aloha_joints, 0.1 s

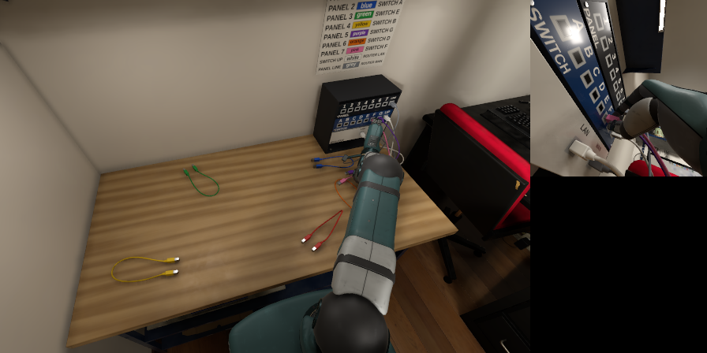R joints 38 79 63 -83 0, 699 -485 953, 78 -61 -11, 8 -7 99, 0, tips 14 36 124, 16 56 126, 6 45 63. Torso joints 613. Base. Head -15 49. Camera 12 154 1562, 64 -17 -75, -26 -97 0
[0.668, 1.387, 1.100, -1.451, 0.002, 0.00, 0.014, 0.036, 0.124, 0.016, 0.056, 0.126, 0.006, 0.045, 0.063, 0.613, 0.000, 0.000, 0.000, -0.259, 0.850]

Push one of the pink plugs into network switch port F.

[0.657, 1.410, 1.054, -1.412, -0.001, 0.00, 0.019, 0.066, 0.109, 0.023, 0.023, 0.107, 0.006, 0.045, 0.063, 0.612, 0.000, 0.000, 0.000, -0.258, 0.850]
